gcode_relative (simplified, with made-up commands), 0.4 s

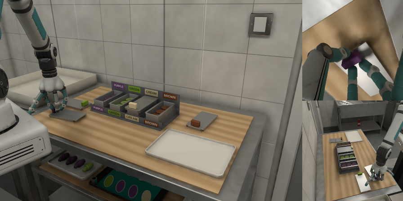R 386 382 41, 0 0 -100, 37 -93 0, 24, tips 0 -20 147, 113 -37 129, 12 16 147, -12 16 147, -113 -37 129. Base. Camera -31 -641 492, 65 65 -39, 70 -71 -2

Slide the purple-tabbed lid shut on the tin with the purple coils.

G91 G1 X-0.2 Y-0.4 Z-3.1 A0.0 B0.0 C0.0 S0.0
M100 (thumb) 0.0 4.4 0.1
M100 (middle) -4.2 -5.2 -0.2
M100 (ring) 3.0 -4.7 0.3
